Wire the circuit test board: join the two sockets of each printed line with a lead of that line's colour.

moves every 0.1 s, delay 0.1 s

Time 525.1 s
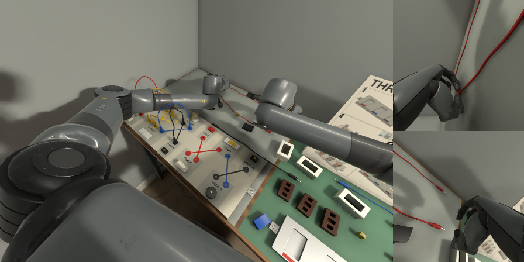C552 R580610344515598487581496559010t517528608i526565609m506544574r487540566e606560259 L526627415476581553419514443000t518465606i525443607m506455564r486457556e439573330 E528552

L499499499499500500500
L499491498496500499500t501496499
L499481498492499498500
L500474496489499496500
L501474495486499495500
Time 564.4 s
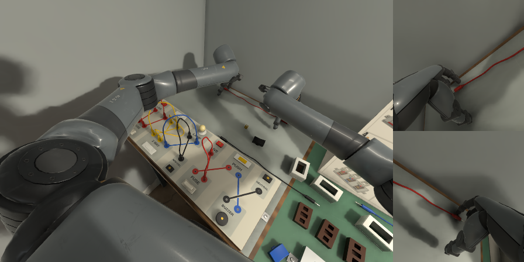C552 R592620357503598478585509552051t517501624i528593625m506544575r487540567e598569265 L533622414480598503443490418051t517499624i528408625m506456575r487459567e457567334 E528552

R494503489499501500500 L478502491500498501500
R496503491i500496501 L483502492499498501500
R497503493 L487502494
R498503495i500495501 L492502497
Ri499494501 L496502500500499501500
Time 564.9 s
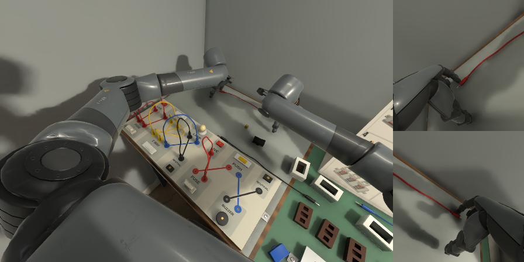C552 R590620353504598479586508551052t517501624i528595625m506544575r487540567e600568263 L523622411479598503447491416052t517499624i528407625m506456575r487459567e445567333 E528552

R499503497i499493500 L498503500i500502500
L498503500i500502500e512498502
Ri499494500 L497503500
L496503501
hold
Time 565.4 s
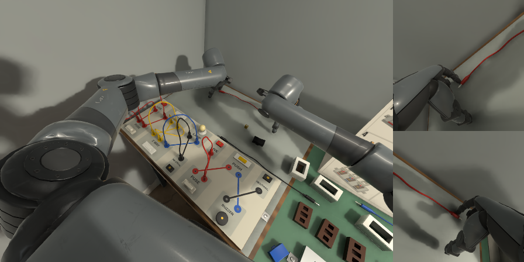C552 R590620353503598479586508551050t517501624i528591625m506544575r487540567e600569263 L522622411479598503447491416051t517499624i528408625m506456575r487459567e445566334 E528552

R499500498t500502500i500493495 L497500500t500498499i499505496
R499491498500500500500t500505496i499489488 L497492501500499500500t500494495i499510489
R500480499t500510489i499489485 L499480502501498499500t500489487i499512485
R502469499501500498500t500511485i499491490 L501469501502499499500t500488485i499510489
R507468499502500497500t500510488i499491496 L504467502503500498500t500490489i499510495
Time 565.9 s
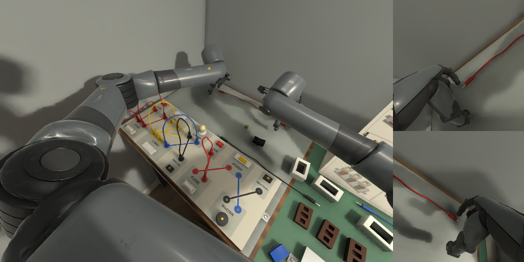C552 R590616353504598479586508551037t517508620i527578613m506544575r487540567e601567262 L521618412480598503448492415037t517492618i527420614m506456575r487459567e444565333 E528552

R514478500504500496500t500510493i499490499 L510476508505500497500t500490495i499510499
R518492501504499495500t500510498i499495500 L513491512506499496500t500490499i499505500
R514508501503499495500t500511499i499495500 L511507509505499496500t500490500i499505500
R507516500503499496500t501502499i500497498m500500499 L505516504504500497500t501502500i500502499
R501511499t500495500i500499500m500499500 L500512500i500501500
